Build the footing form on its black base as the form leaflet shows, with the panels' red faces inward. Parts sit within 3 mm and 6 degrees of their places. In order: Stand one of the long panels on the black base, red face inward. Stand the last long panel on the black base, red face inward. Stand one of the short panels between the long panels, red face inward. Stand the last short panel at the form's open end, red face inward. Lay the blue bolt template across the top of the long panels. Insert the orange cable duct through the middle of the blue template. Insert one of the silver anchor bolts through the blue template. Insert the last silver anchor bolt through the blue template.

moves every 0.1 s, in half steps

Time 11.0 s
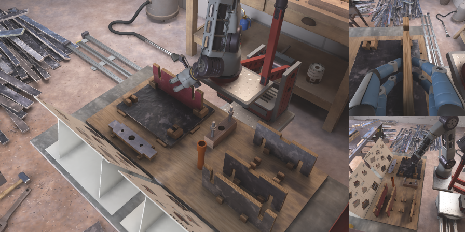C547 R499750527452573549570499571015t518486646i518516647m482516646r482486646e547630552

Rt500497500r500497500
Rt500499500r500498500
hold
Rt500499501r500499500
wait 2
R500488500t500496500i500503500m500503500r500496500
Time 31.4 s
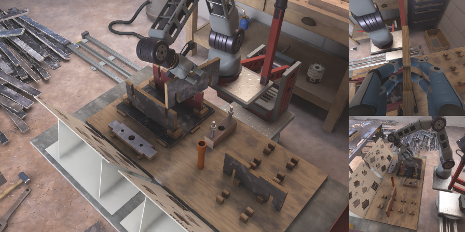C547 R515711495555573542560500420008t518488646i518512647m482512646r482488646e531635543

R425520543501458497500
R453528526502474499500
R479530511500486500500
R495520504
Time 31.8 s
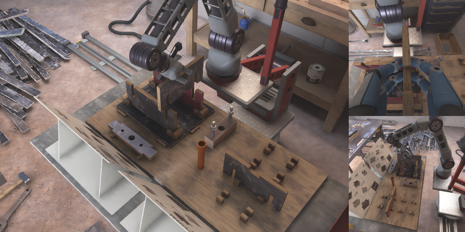C547 R506716500548572550572501430008t518488646i518512647m482512646r482488646e527637541

hold
hold
hold
R501508497497502499500
R501518497495504498500
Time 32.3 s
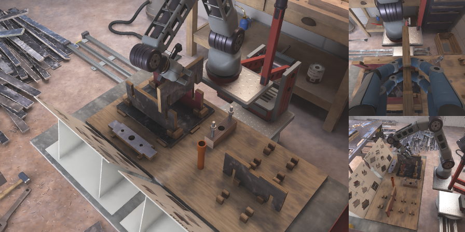C547 R506718500549572549571500430008t518488646i518512647m482512646r482488646e527638540

R500524500497504497500
R500528500
R500540500
R500550500
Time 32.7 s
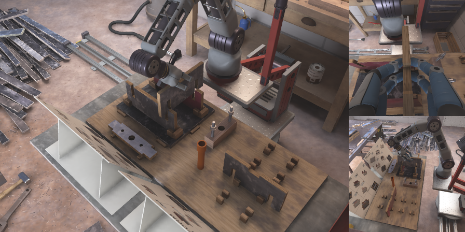C547 R506725500550572548571498429008t518488646i518512647m482512646r482488646e525639539

R500556500
R499554498
R500546500
R500538500
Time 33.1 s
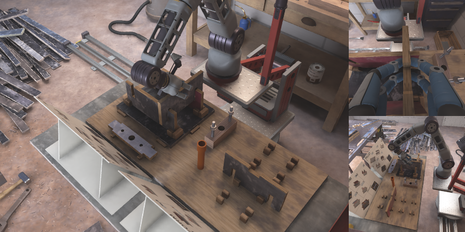C547 R506735500550572548571498429008t518488646i518512647m482512646r482488646e522641535

R500540500
R500548500
R500554500
R500554500
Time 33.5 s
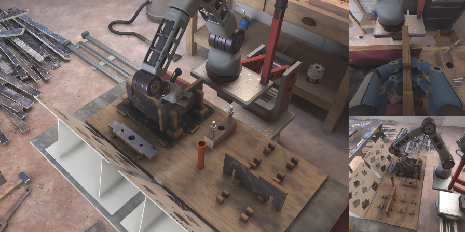C547 R506745500550572548570498429008t518488646i518512647m482512646r482488646e520644532

R500542500
R500528500
hold
R500504500t500531481i500455466m500457468r500542470
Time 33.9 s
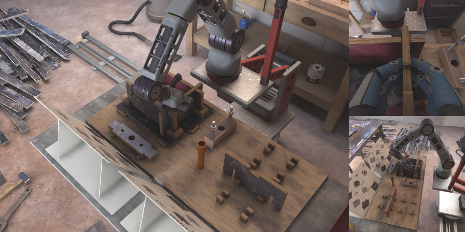C547 R506750500550572548571498429008t518488646i518512647m482512646r482488646e518646529

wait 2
R500502500t500516492i500474486m500475487r500524488
Rt500500499i500499500m500499500r500501500
Rt500499500i500501500m500501500r500500501
Rr500500499
Rt500500499r500500499
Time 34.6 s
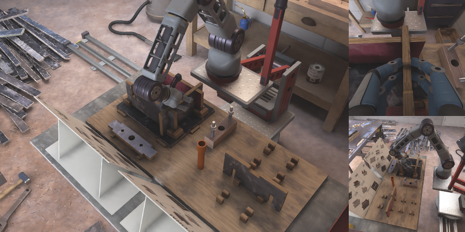C547 R506750500550572548571498429013t518486646i518514647m482515647r482486647e518646529

Rt500499500i500500499m500500499r500500499
Rt500497500i500503500m500503500r500498500
Rt500497500i500503500m500503500r500498500
Rt500498500i500502500
Ri500503500r500498500
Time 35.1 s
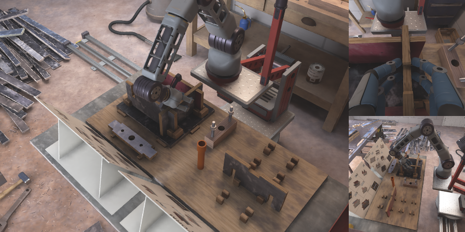C547 R506751500550572548571498429020t518482646i518518647m482517646r482483646e518646529

Rm500501500
hold
Rt500499501i500500499
hold
Rr500499501
R500498500t500498500i500502500m500502500r500497500
R500488500t500495500i500506500m500506500r500494500
R500472500t500491500i500509500m500509500r500491500
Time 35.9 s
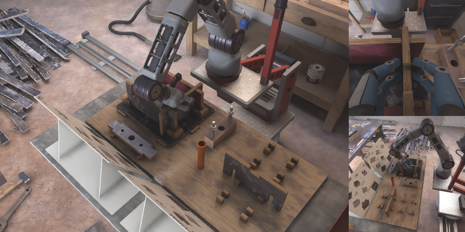C547 R506749500550572548571498429028t518478647i518522646m482521647r482479646e518646530

R500442500m500508500
R504420494500504500500
R518420471497516503500
R536434441496532506500r500499500
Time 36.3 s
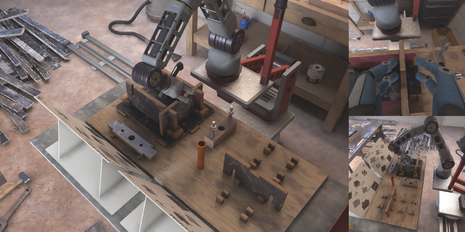C547 R508735496552574543565498424039t518472647i518527646m482528647r482473647e522642535

R551456420496542506500
R558478411497550508500
R563494406495552509500
R562498405496554510500
